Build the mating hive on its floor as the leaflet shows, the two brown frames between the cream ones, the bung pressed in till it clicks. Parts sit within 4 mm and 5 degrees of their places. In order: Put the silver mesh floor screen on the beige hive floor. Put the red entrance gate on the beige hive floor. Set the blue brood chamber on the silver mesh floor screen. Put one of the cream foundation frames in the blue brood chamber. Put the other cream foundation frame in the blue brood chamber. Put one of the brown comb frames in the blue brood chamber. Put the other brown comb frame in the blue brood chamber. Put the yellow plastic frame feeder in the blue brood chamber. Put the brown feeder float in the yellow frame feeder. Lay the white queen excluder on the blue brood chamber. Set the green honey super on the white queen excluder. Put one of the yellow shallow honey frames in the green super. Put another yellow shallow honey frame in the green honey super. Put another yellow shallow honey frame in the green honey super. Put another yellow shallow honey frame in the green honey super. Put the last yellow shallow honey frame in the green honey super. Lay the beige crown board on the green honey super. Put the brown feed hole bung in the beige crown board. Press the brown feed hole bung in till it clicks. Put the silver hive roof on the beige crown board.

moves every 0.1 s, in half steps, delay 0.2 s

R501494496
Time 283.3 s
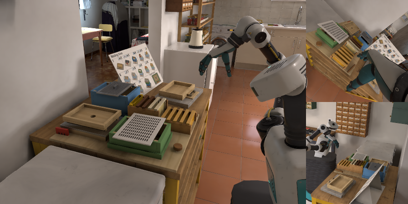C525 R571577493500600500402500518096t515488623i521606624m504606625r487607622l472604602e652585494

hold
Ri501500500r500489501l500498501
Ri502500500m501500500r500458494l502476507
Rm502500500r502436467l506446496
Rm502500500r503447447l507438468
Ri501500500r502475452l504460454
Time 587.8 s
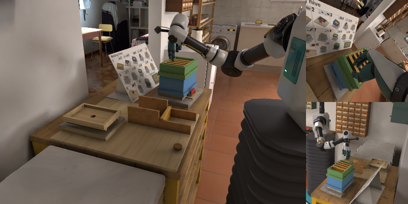C525 R528579557504600507483494598017t515530625i524563626m506563625r490540566l479540559e598573509

R477530415497460497500
R481536416496460499500
R483538417496462499500
R487542417496462501500
R487544417494462501500
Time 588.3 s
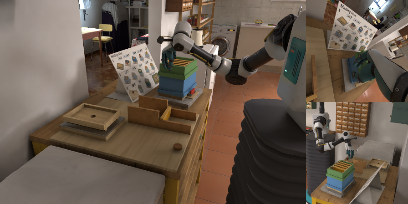C525 R522587536504600507450496587017t515530625i524563626m506563625r490540566l479539560e602582503

R491550418494460501500
R492550421494460501500
R496554421496460501500
R496556421496462501500
R500558424496462501500
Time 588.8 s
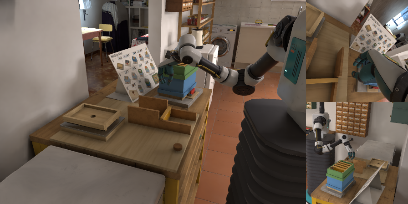C525 R519601514502600503421499562017t515530625i524563626m506563625r490540566l479539560e608592494

R501558431496464501500
R502552443496468501500
R501542457498476502500
R502526474498484502500
hold
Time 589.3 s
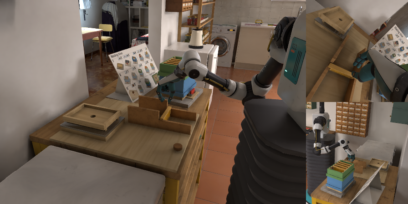C525 R519615499500600501407500538017t515530625i524563626m506563625r490540566l479539560e615600483

R499500496
R498496498
hold
hold
hold
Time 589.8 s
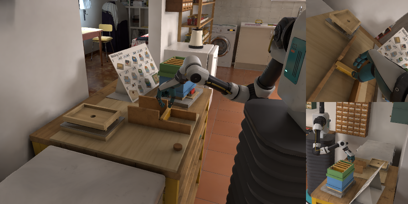C525 R519617496500600500406500533017t515530625i524563626m506563625r490540566l479539560e616600483

hold
hold
hold
R498498500
hold
R498498498
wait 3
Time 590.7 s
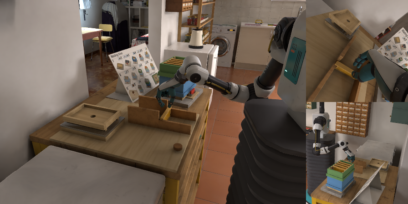C525 R519617497500600500406500533017t515530625i524563626m506563625r490540566l479539560e616600483

R500518498
R503536497
R503542497
R501536496
R500520498
hold
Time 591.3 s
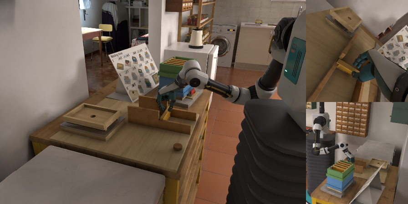C525 R519625496500600500406500533017t515530625i524563626m506563625r490540566l479539560e618602479

hold
hold
Rt500506500i500494500m500495500
hold
Ri500493500m500495500
Rt500506498i499496498m500498499r500500499
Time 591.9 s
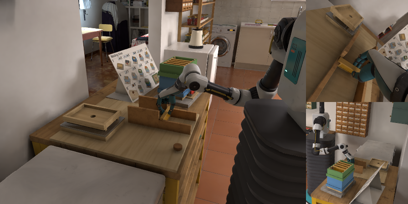C525 R519626496500600500406500533014t515532625i524561626m506561626r490540566l479539560e618602479

Rt501517494i498492496m500494496r500500497l500500498
Rt503527489i497488494m500490494l500500497
R498488498t504528488i497486495m499488494r500500497l501500497
R498472498r500500497l501501497
R498450498i498485495m499487494r500500497
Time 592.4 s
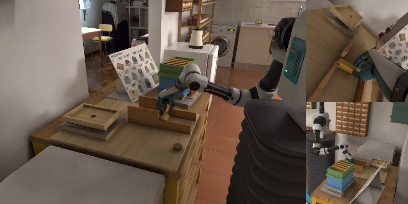C525 R520626496500600500406500533010t515534624i523559625m507560625r490540564l479539557e618602479

R500428498i498484494r500500497l500500498
R498412498t503525489r500500497l500500498
R498406500500502498500
R493408515502508498500r500501497l500501498
R485412542503518497500
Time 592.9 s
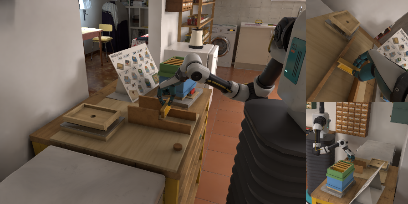C525 R519611497500600500406500533010t515535624i524559626m507560625r490540560l479540554e613597487

R479422567505528497500
R478426581505534497500r499501498l500501499
R482432584505536497500
R488432585505538497500
R492434586504540499500
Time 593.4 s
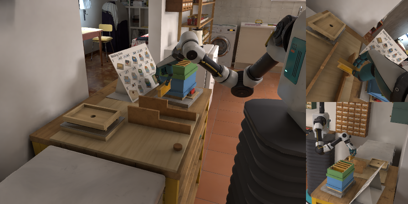C525 R516590511502600502415501552010t515534624i524559626m507560625r490541557l479541552e600587498

R496440587504540499500r500502499l500501499
R500446588504538501500
R504450587502538500500
R510454586502540500500
R515458585500540500500
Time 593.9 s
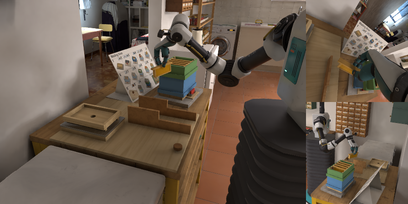C525 R514576535504600503438500578010t515534624i524559626m507560625r490543556l478542551e588576503

R517466581500538500500
R522470580500538500500
R526476579502540500500
R530480578500540500500
R534488573500540500500
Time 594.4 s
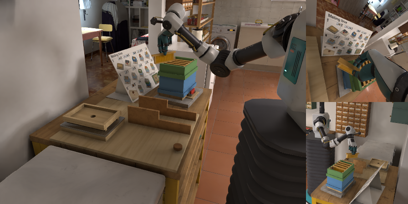C525 R518567557505600500468502595010t515534624i524559626m507560625r490543555l478542551e581567506

R536490569500538500500
R541494568502538500500
R545498567502540500500
R546502561502540500500
R547502555502538500500
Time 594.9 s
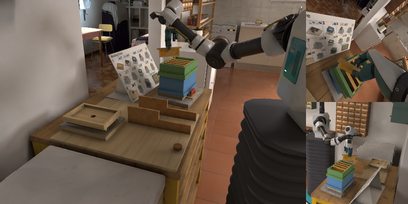C525 R527565576505600497503502600010t515534624i524559626m507560625r490543555l478542551e577558509

R544502544504532501500
R536502534504524501500
R522500519504516501500
hold
hold
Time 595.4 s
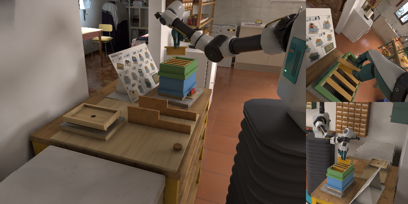C525 R537567589503600497531502595010t515534624i524559626m507560625r490543555l478542551e576553510

hold
hold
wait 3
R505496495
R507494495
Rt504526490
